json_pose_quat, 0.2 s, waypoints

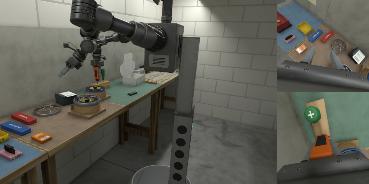R 683 -260 159, 1 0 -100, -99 16 -1, 42. L 513 421 304, 66 24 -71, 34 -94 0, 50. Base. Camera -191 1304 531, 29 -91 -29, -95 -31 3
{"right": {"position": [0.683, -0.260, 0.159], "rotation": [0.001, -0.650, 0.760, -0.004], "gripper": 0.042}, "left": {"position": [0.513, 0.421, 0.304], "rotation": [0.066, -0.910, -0.162, -0.375], "gripper": 0.050}, "base": [0.000, 0.000, 0.000]}

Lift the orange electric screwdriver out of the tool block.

{"right": {"position": [0.683, -0.260, 0.219], "rotation": [0.002, -0.646, 0.763, -0.004], "gripper": 0.030}, "left": {"position": [0.513, 0.421, 0.303]}, "base": [0.000, 0.000, -0.001]}
